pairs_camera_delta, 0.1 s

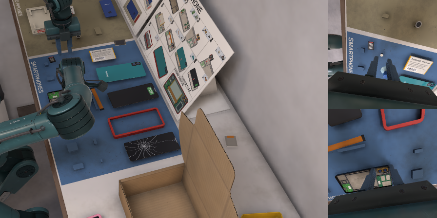R -272 26 1464, -7 67 74, 37 71 -60, 39. L -344 -204 1615, -9 66 74, 93 -21 29, 24. Base. Camera 1151, 8 -66 -75

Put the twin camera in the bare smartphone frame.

R: position x=+0 y=+0 z=+0 rotation rx=-0.1 ry=+0.0 rz=+0.0 grip=+5 | L: position x=+0 y=+0 z=+0 | base forward=+0 left=+0 turn_left=+0.0
